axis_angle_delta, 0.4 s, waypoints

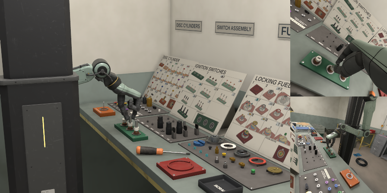R 83 -385 899, 0 -4 -100, 8 -100 4, 0, tips 19 42 148, 22 69 150, 8 54 76, -13 51 67. Base. Camera -1456 63 1347, 92 -31 -22, -32 -95 -1

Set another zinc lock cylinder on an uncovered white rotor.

position: 0.0 0.0 -0.3; gripper: 0.1; thumb: 0.1 0.7 -0.2; index: 0.1 -0.7 -0.2; middle: 0.0 -0.1 0.0; ring: 0.0 -0.1 0.1
base: 0.0 0.0 0.0
